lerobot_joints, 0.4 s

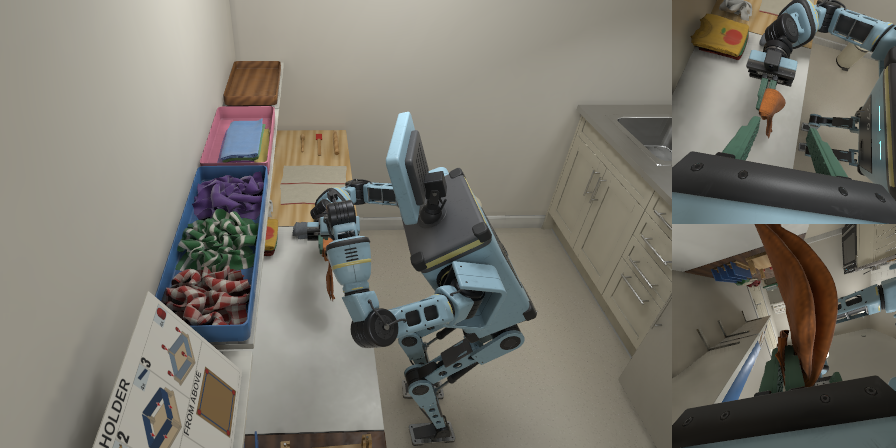R joints 98 39 -61 112 131 -30 131, 484 20 280, 1 100 0, -100 1 2, 5. L joints 132 33 -52 100 117 -96 -10, 441 78 387, -1 -57 -82, -100 0 1, 65. Torso joints 315. Base. Camera 516 1232 1348, -5 -78 -62, -100 4 2
{"right_j1.pos": 98.4, "right_j2.pos": 39.4, "right_j3.pos": -60.6, "right_j4.pos": 112.1, "right_j5.pos": 130.8, "right_j6.pos": -29.8, "right_j7.pos": 130.9, "right_grip.pos": 5, "left_j1.pos": 132.3, "left_j2.pos": 32.9, "left_j3.pos": -51.8, "left_j4.pos": 100.2, "left_j5.pos": 117.3, "left_j6.pos": -96.3, "left_j7.pos": -9.5, "left_grip.pos": 59, "t1.pos": 315.2, "forward.pos": 0.0, "left.pos": 0.0, "turn_left.pos": 0.0}

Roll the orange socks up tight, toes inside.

{"right_j1.pos": 98.4, "right_j2.pos": 39.4, "right_j3.pos": -60.6, "right_j4.pos": 112.1, "right_j5.pos": 130.8, "right_j6.pos": -29.8, "right_j7.pos": 130.9, "right_grip.pos": 6, "left_j1.pos": 132.3, "left_j2.pos": 32.9, "left_j3.pos": -51.8, "left_j4.pos": 100.2, "left_j5.pos": 117.3, "left_j6.pos": -96.3, "left_j7.pos": -9.5, "left_grip.pos": 59, "t1.pos": 315.2, "forward.pos": 0.1, "left.pos": 0.0, "turn_left.pos": 0.0}
